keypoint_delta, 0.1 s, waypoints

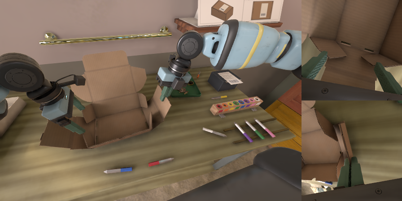R 54 312 318, -28 96 -8, 91 29 31, 2. L -261 335 234, 14 98 9, 38 3 -92, 100. Base. Head -17 46. Camera 431, 0 72 70, 100 0 0

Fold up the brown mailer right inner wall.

R507496504482494492519506504 L523513504472502504492502482 B500500500 E499499
